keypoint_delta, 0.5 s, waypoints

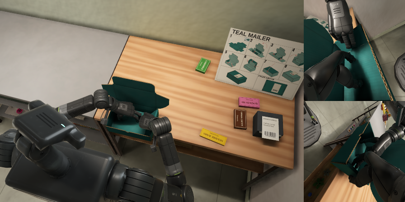R -42 1147 492, 28 89 36, -93 16 33, 31, tips 15 25 123, 23 72 125, 6 70 124, -10 41 63, -21 39 57. L -162 1172 535, 0 100 1, -100 0 2, 71, tips 15 -6 125, 23 -91 126, 6 -92 125, -9 -40 65, -21 -39 58. Base. Camera 1969, -3 88 48, 100 4 0

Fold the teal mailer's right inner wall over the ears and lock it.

R490507505503495498541494488t501510499i500496501m500495500r500501498l500501498 L496513499496500501506500500t500504499i500498500m500499500r500500500l500500500 B500500500
